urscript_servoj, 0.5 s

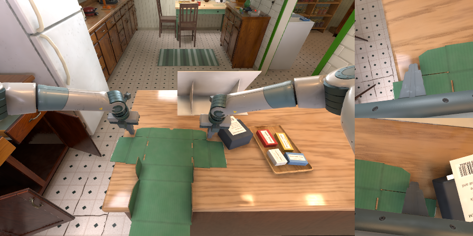R joints 92 24 -121 93 -106 55 78, 675 -124 19, 25 0 -97, 1 -100 0, 0. L joints 88 42 -115 96 -109 56 63, 674 280 18, 25 0 -97, 1 -100 0, 0. Torso joints 847. Base. Camera 138 7 661, 71 5 -70, 7 -100 0
servoj([1.6039, 0.4110, -2.1199, 1.6299, -1.8571, 0.9583, 1.3594]) # right
rq_move(255) # right
servoj([1.5359, 0.7395, -2.0106, 1.6739, -1.9016, 0.9826, 1.0908]) # left
rq_move(255) # left
set_torso([0.847])
set_base([0.000, 0.000, 0.0000])

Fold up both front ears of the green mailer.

servoj([1.5949, 0.3934, -2.1128, 1.6118, -1.8542, 0.9614, 1.3591]) # right
servoj([1.5288, 0.7202, -2.0037, 1.6690, -1.9069, 0.9891, 1.1070]) # left
set_base([0.000, 0.000, 0.0001])
